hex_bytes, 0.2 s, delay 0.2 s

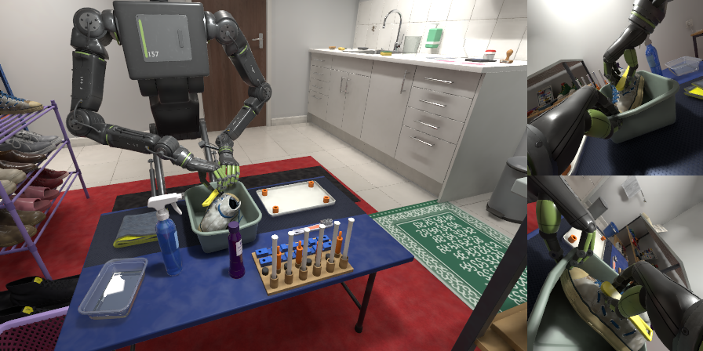R -169 494 827, 30 93 -22, 95 -26 17, 15, tips 20 34 123, 19 65 125, 5 62 125, -12 59 121, -27 59 109. L -165 535 936, -7 82 -57, -37 51 78, 0, tips 16 -40 123, 20 -55 125, 4 -57 126, -12 -60 121, -27 -74 109. Base. Camera 631, 0 47 88, 100 0 0

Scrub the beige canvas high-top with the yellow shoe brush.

9F382C81C800800800FFF82181B7E380082A81E800800800800800800800800800800800800800800800FFF800800800800800800800800800800800800800800800800800800
